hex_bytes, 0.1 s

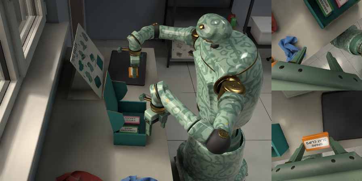R 30 1086 1504, 0 100 1, -5 -1 100, 79. L 125 1023 996, 0 100 0, 79 0 62, 69. Base. Camera 1941, 2 63 78, 100 -4 0

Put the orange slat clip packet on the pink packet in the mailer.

75570D7EB7FF801822535800800800800800800604800800800
